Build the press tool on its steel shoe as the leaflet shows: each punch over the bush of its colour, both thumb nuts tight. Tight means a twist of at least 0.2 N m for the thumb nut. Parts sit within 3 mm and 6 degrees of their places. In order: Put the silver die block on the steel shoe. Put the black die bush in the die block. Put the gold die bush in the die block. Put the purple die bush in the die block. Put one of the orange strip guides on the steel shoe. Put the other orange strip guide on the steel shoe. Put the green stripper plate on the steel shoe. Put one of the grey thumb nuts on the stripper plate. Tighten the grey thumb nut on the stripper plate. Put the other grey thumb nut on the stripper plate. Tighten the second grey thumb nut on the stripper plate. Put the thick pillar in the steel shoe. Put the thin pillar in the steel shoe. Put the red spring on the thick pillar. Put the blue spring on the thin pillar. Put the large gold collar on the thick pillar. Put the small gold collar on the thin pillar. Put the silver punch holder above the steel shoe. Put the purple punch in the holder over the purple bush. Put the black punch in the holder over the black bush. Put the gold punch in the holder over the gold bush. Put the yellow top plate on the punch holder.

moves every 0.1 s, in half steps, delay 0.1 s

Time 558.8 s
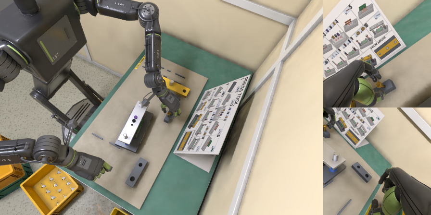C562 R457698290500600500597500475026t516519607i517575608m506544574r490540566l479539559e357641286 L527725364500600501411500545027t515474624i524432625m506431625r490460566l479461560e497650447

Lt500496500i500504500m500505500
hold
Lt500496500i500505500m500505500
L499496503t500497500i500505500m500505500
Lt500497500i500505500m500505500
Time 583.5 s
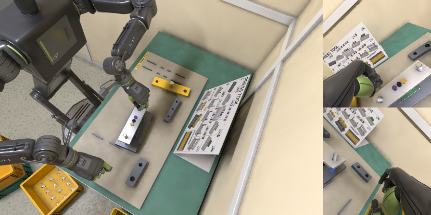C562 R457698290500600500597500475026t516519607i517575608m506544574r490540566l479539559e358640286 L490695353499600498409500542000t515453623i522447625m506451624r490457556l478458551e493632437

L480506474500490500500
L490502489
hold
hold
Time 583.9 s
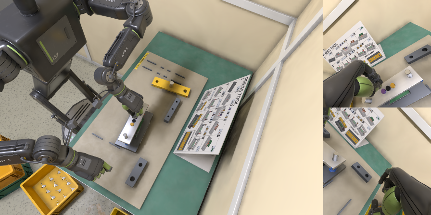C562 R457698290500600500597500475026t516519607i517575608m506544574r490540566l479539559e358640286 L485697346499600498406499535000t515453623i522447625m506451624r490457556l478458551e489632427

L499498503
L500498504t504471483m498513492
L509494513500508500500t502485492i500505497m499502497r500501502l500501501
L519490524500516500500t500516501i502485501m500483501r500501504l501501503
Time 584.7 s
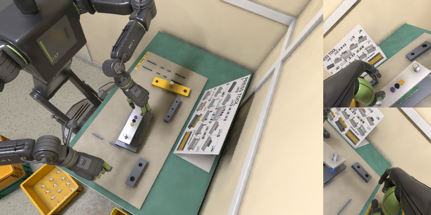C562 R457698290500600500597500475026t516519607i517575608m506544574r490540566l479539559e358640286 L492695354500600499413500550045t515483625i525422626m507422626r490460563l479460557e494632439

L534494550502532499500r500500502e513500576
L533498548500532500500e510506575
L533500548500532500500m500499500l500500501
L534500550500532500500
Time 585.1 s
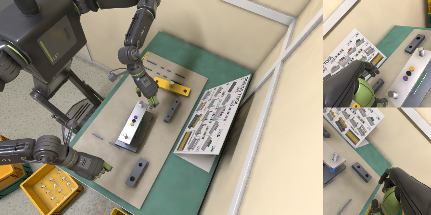C562 R457698290500600500597500475026t516519607i517575608m506544574r490540566l479539559e357641286 L499695365500600500428500570064t515493624i524414625m506414625r490460566l478461558e497631457

L534502550500532500500
L533502548498532501500
L533504548498532501500
L533504548500532500500
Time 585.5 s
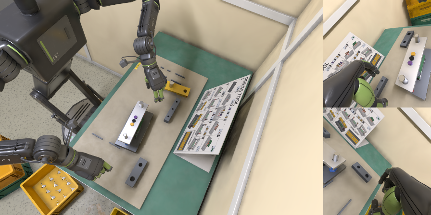C562 R457698290500600500597500475026t516519607i517575608m506544574r490540566l479539559e358641286 L507695375500600500448500585064t515493624i524414625m506413625r490460566l478461559e497634472

L532504551500532500500
L531506554500532500500
L534508555500534500500e492516538
L535512554500534500500
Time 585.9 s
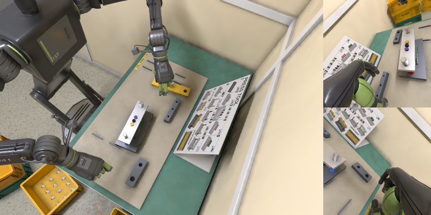C562 R457698290500600500597500475026t516519607i517575608m506544574r490540566l479539559e357641286 L514697386500600500469500595064t515493624i524414625m506413625r490460566l478461559e495638483

L535514552500532500500
L532518551500532500500
L532520551499534498500
L531522549501534497500
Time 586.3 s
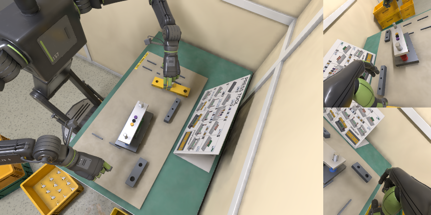C562 R457698290500600500597500475026t516519607i517575608m506544574r490540566l479539559e357641286 L522700397499600500494500600064t515493624i524414625m506413625r490460566l478461559e494643490

L527526545502532499500
L525534541500530500500
L523550538500528500500
L521564534500524500500e505530479
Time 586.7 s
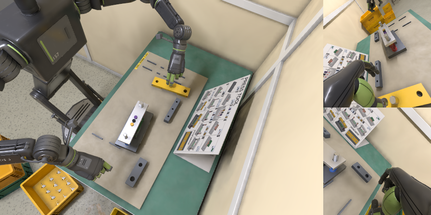C562 R457698290500600500597500475026t516519607i517575608m506544574r490540566l479539559e357641286 L529707407500600500518500598064t515493624i524414625m506413625r490460566l478461559e493650491

L517562525500518500500
L511548517501514497500
L503526510
hold
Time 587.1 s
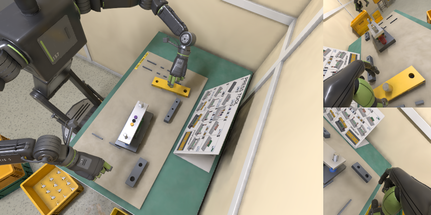C562 R457698290500600500597500475026t516519607i517575608m506544574r490540566l479539559e357641286 L533720412500600500533500595064t515493624i524414625m506413625r490460566l478461559e494656487

L499498503500500500500
hold
hold
L498504501
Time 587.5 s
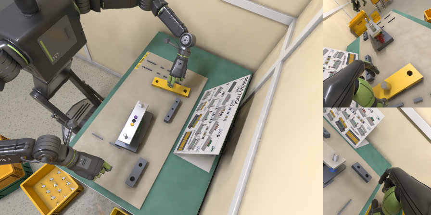C562 R457698290500600500597500475026t516519607i517575608m506544574r490540566l479539559e357641286 L533721413500600500534500594064t515493624i524414625m506413625r490460566l478461559e494657487

L496512500
L493520499
L491526500
L494528501500498500500
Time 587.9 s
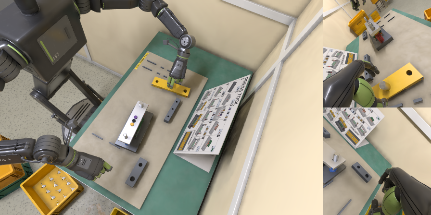C562 R457698290500600500597500475026t516519607i517575608m506544574r490540566l479539559e357641286 L533724412500600500533500594064t515493624i524414625m506413625r490460566l478461559e494658487

L496528500
L496528500
L496528502
L497530504
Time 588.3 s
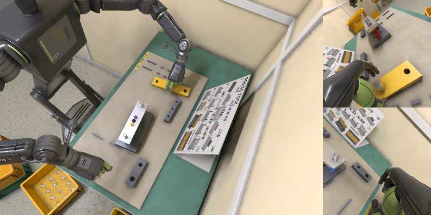C562 R457698290500600500597500475026t516519607i517575608m506544574r490540566l479539559e357641286 L532730412500600500533500595064t515493624i524414625m506413625r490460566l478461559e493661486

L497528504e502510490
L498524501
L500514500
hold
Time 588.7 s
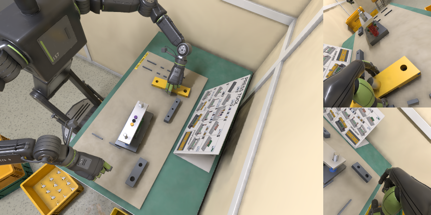C562 R457698290500600500597500475026t516519607i517575608m506544574r490540566l479539559e357641286 L532737412500600500533500595064t515493624i524414625m506413625r490460566l478461559e493664484

L499500503
hold
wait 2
L499500503t500494500i500505500m500505500
L500500504
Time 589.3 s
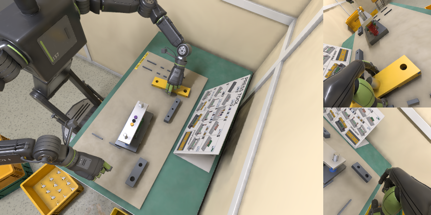C562 R457698290500600500597500475026t516519607i517575608m506544574r490540566l479539559e357641286 L532738412500600500533500595064t515493624i524414625m507413625r490460566l478461559e493664484

Lt500495500i500505500
Lt500496500i500505500m500505500
Lt500496500i500501500
Lt500501500m500505500
Lm500505500
hold
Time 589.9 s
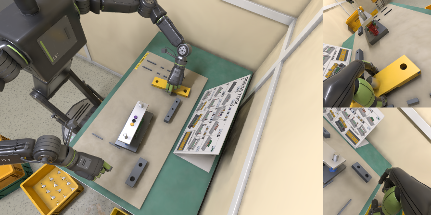C562 R457698290500600500597500475026t516519607i517575608m506544574r490540566l479539559e357641286 L532738412500600500533500595055t515488624i524418625m507418625r490460566l478461559e493664484

Lm500505500
Lt500493500i500504500m499503500
Lt502475496i499512499m499512498r500500498l501500498
Lt503460489i498520497m499520495r500500497
Lt504456485i498523495m499522493r500500497l501499497
Lt504456485i498525495m499524493r500500497
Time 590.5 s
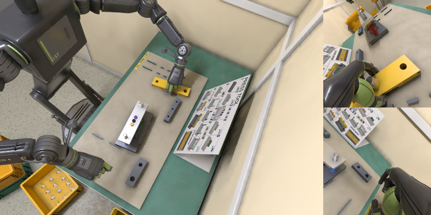C562 R457698290500600500597500475026t516519607i517575608m506544574r490540566l479539559e357641286 L532738412500600500533500595050t515484624i524420625m506419625r490460564l479460557e493664484

Lr500500497l500500498
Lr500500497l500500498
Lr500500497l500500498
hold
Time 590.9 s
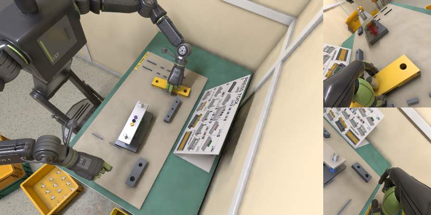C562 R457698290500600500597500475026t516519607i517575608m506544574r490540566l479539559e357641286 L532738412500600500533500595049t515484624i524420625m506420625r490460560l479460554e493664484

Lr500499497l500499498
L499498503
L499494503
L499488503i498525494r500499499l500499499
L498484501
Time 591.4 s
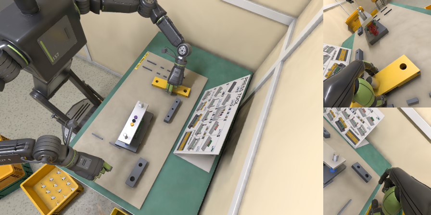C562 R457698290500600500597500475026t516519607i517575608m506544574r490540566l479539559e357641286 L532738412500600500533500595049t515484624i524420625m506420625r490459557l478459552e493664484

L498478501
L498476501t505455484i498524495r499499499
L497478499t505461483i497527494m500513497
L497480499
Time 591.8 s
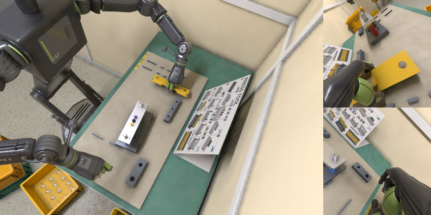C562 R457698290500600500597500475026t516519607i517575608m506544574r490540566l479539559e357641286 L532735413500600500532500595018t515468622i523432623m505439620r490458556l478458551e493663485

L500484500
L500482500t506464483m500505500r500499500
hold
Lt507462482i499516496m500504499
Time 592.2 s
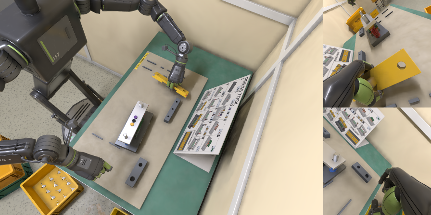C562 R457698290500600500597500475026t516519607i517575608m506544574r490540566l479539559e357641286 L532733412500600500533500595016t513471623i523436622m506443620r490458556l478458551e493662486

hold
hold
L498494501497500499500
L499494503496500497500
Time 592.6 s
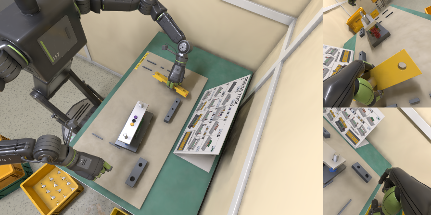C562 R457698290500600500597500475026t516519607i517575608m506544574r490540566l479539559e357641286 L532732412500600500533500595016t513471623i524437622m506443621r490458556l478458551e493662486

L500494504498500496500
L499496507497500495500
L499496507497500495500
L501496506497500495500t508461480i497514496m499503499r500499500
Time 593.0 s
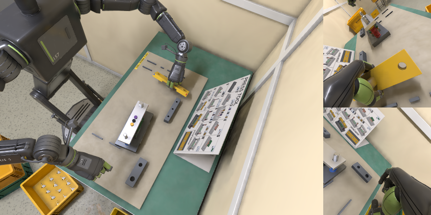C562 R457698290500600500597500475026t516519607i517575608m506544574r490540566l479539559e357641286 L532732413503600499533501595016t513471623i524437622m506443621r490458556l478458551e493662488

L501498506496500496500
L499500507496500496500
L499498507497500495500
L499498507498500496500
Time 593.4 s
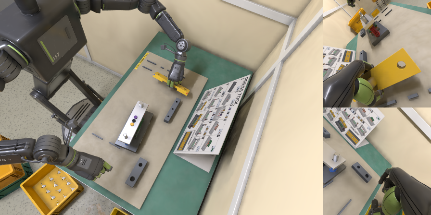C562 R457698290500600500597500475026t516519607i517575608m506544574r490540566l479539559e357641286 L533733414506600496533502595016t514471623i523436622m505442621r490457555l478458551e492662490

L498500505498500496500
L498500505498500496500
L498502505498500496500
L498502505
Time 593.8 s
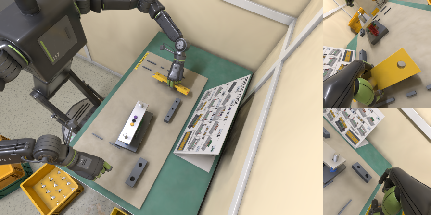C562 R457698290500600500597500475026t516519607i517575608m506544574r490540566l479539559e357641286 L533734415509599495533502595016t515471623i523436622m505442621r490457555l478458551e491663491

L497502504497500499500
L499502503496500497500
L498504501
L498502501
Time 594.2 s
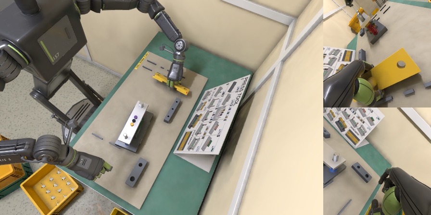C562 R457698290500600500597500475026t516519607i517575608m506544574r490540566l479539559e357641286 L533736416511599494533503594016t515471623i523436622m505442621r490457555l478458551e491664492

L498500501
L498498501
Lt506461480i499514497m500503500
hold
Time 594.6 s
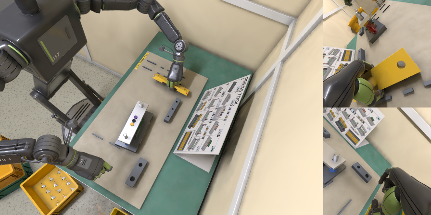C562 R457698290500600500597500475026t516519607i517575608m506544574r490540566l479539559e357641286 L534737416511599493533503594016t515471623i523436622m505442621r490457555l478458551e490665492

hold
L496498497502502504500t503479492i499508498m500502499
L496498493504504504500t501500500i499500500m500501499e511494477
L497494495502504504500t500502500i499498500m500498500
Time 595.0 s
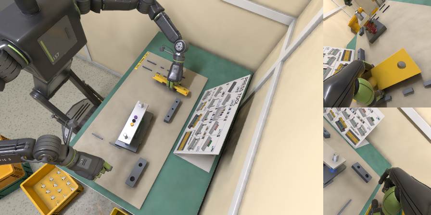C562 R457698290500600500597500475026t516519607i517575608m506544574r490540566l479539559e357641286 L533738416510599494533502594018t514471623i524436623m506442622r490457555l478458551e491665491

L497494499501502502500t500502500i500497500m500496500
Li500498500
hold
hold
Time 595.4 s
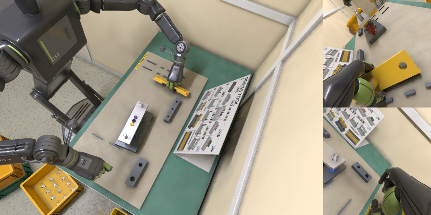C562 R457698290500600500597500475026t516519607i517575608m506544574r490540566l479539559e357641286 L533737415509599495535501594025t514475624i523432623m506438622r490457556l478458551e492664489

Lt501499499
L498498501t501507499i500493501m500493501r500501502l500501501
L496498497502502504500t501508500i500489502m500490502r500500504l501503503
L495498494503504505500t501506501i500487502m500490503r500501504l500501503
L497498495502504504500t500502501i500490501r500503504l501501505
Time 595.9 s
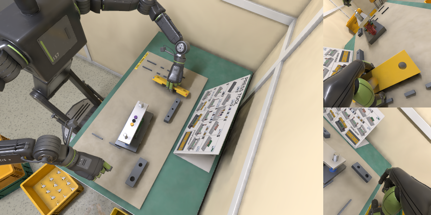C562 R457698290500600500597500475026t516519607i517575608m506544574r490540566l479539559e357641286 L533737414508600496535501593037t515481623i523424624m506431623r490458558l478459553e492664488

Lt500499501i501494501m500496502r500502504
Li501498501m501498501r500502504l501501504
Li500503500r500500502
Li500505500r500500502
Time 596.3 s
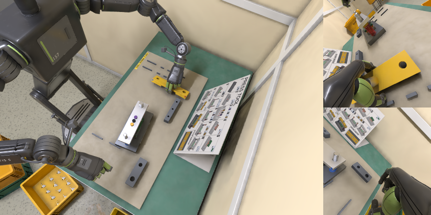C562 R457698290500600500597500475026t516519607i517575608m506544574r490540566l479539559e357641286 L533738413506600497537501593048t515482624i524414626m506423626r490460563l479461558e493664487

Li500505500l500500501
Lt500506500i500498500m500495500r500500502
L497498499502502504500i499496499m500494499
L495496494504504507500
Li499499500m499499500
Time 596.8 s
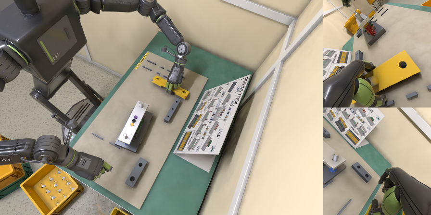C562 R457698290500600500597500475026t516519607i517575608m506544574r490540566l479539559e357641286 L532737413505600497538501593054t515486624i524413625m507419626r490460566l479461560e493664486

L499496498500502500500
L498496501m499502500
Lm500503499
Li501501500
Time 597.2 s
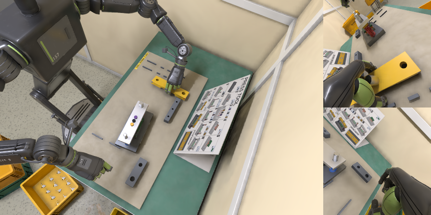C562 R457698290500600500597500475026t516519607i517575608m506544574r490540566l479539559e357641286 L532737412503600499539500592058t515488624i523412625m506417626r490460566l479461560e493664484

Lm500503499
Lt500507500i500494500m500495500
L496496496502502504500m500494500
L495496489504504507500i500496500m500494500
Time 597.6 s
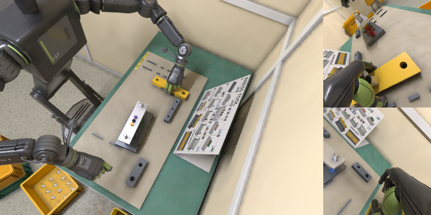C562 R457698290500600500597500475026t516519607i517575608m506544574r490540566l479539559e357641286 L532737412503600499539500592060t515489624i524411625m506416625r490460566l479461560e493664484

Li500503500
Li500505500
Lm500501500
hold
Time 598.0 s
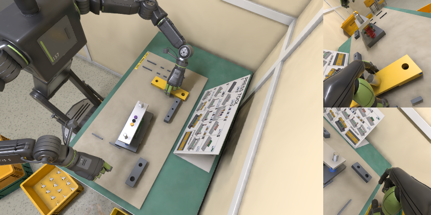C562 R457698290500600500597500475026t516519607i517575608m506544574r490540566l479539559e357641286 L532737411500600500541500591069t515494624i523410625m506410625r490460566l479461560e494665481

hold
L498500501m500501500
hold
L498498501
L498496501
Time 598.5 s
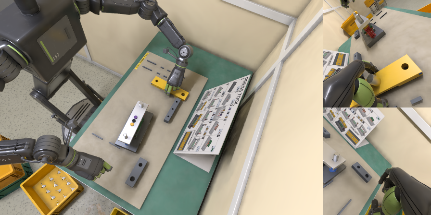C562 R457698290500600500597500475026t516519607i517575608m506544574r490540566l479539559e357641286 L531737410500600500541500591068t515495624i523411625m506411625r490460566l479461560e494665481

L497492499
L496488497500502500500
L495482498500504500500
L496480500500506500500
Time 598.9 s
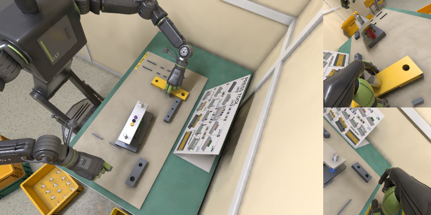C562 R457698290500600500597500475026t516519607i517575608m506544574r490540566l479539559e357641286 L531736410500600500542500591068t515495624i523411625m506411625r490460566l479461560e494664481

L496482502500506500500
L497486499500510500500
L497492499500512500500
L497496499498514501500
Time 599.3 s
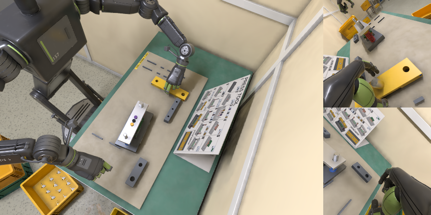C562 R457698290500600500597500475026t516519607i517575608m506544574r490540566l479539559e357641286 L531733410500600500548500588068t515495624i523411625m506411625r490460566l479461560e495663480

L496498502498514501500
L496498502500512500500
L497498504502510499500
L498498501500506500500
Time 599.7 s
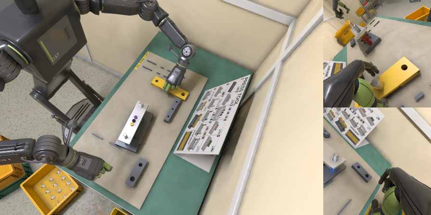C562 R457698290500600500597500475026t516519607i517575608m506544574r490540566l479539559e357641286 L530733409500600500556500583068t515495624i523411625m506411625r490460566l479461560e495664477

L498498501
hold
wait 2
Lt500488500i500512500m500512500
hold
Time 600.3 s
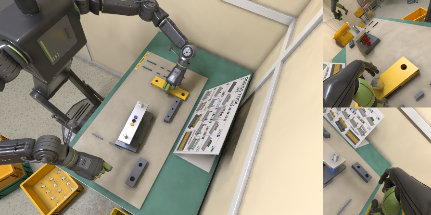C562 R457698290500600500597500475026t516519607i517575608m506544574r490540566l479539559e357641286 L530733409500600500557500582068t515495624i523411625m506411625r490460566l479461560e495664477

Lt500489500i500512500m500512500
Lt500496500i500502500m500502500
Lt501482497i499508499m500508498r500499498l500500498
Lt500500499i500501500m500501500r500499500l500501500
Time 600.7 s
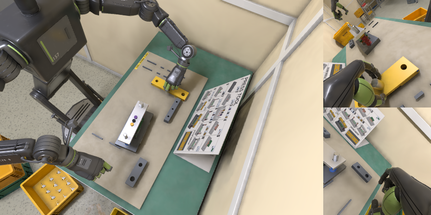C562 R457698290500600500597500475026t516519607i517575608m506544574r490540566l479539559e357641286 L530733409500600500557500582042t515482624i523425625m506425625r490460566l479461560e495664477

Lt501487497i500509498m500509498r500500499l500500499
Lt499506501i501499500m500499501r500500501l500500501
Lm500498501
Li500496501
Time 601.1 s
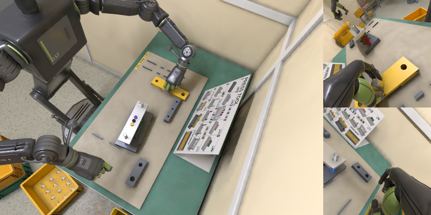C562 R457698290500600500597500475026t516519607i517575608m506544574r490540566l479539559e357641286 L530733409500600500557500582026t516472623i523431624m506431624r490460565l479461559e495664477

Lt500503501
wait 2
Lt500494500i500504500m500505500
hold
Lt500494500i500504500m500506500
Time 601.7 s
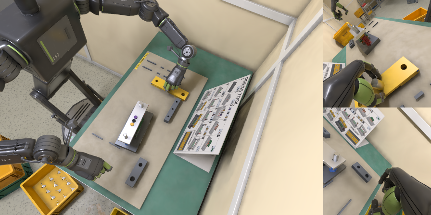C562 R457698290500600500597500475026t516519607i517575608m506544574r490540566l479539559e357641286 L530733409500600500557500582035t515478625i523428625m506428626r490460566l479461560e495664477

Lt500495500i500504500m500505500
Lt500495500i500504500m500505500
Lt500495500i500504500m500506500
Lt500500499i500504500m500506500
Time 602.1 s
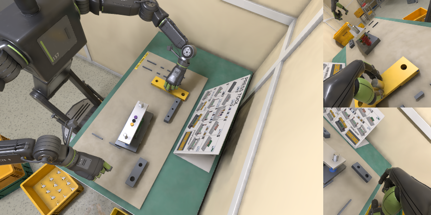C562 R457698290500600500597500475026t516519607i517575608m506544574r490540566l479539559e357641286 L530733409500600500557500582021t515471625i523434625m506436626r490460566l479461560e495664477

Li500504500m500501499
Li500505500m500500499
Lt501496499i500501499m500504498
Lt501487497i499504498m499508497r500500498l500499498
Lt502483496i499506498m499510497r500500497l501500497
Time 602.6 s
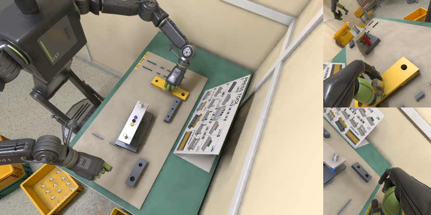C562 R457698290500600500597500475026t516519607i517575608m506544574r490540566l479539559e357641286 L530733409500600500557500582019t515472624i524437626m507438625r490460566l479461560e495664477

Li499507498r500500497l501499497
Lr500500497l501499497
Lt501486496r500500497
L499494503r500500497l500500498
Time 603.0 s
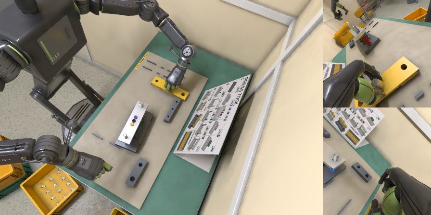C562 R457698290500600500597500475026t516519607i517575608m506544574r490540566l479539559e357641286 L530733409500600500557500582016t515469624i524437625m506439626r490460562l479460556e495664477

L499492503
L499488503t501485495i499508497m500509496r500499497l500500498
L499482503t502482494i498509497m500510495l500499498
L499480503t502480493i498510497m500511495r500499497l500499498
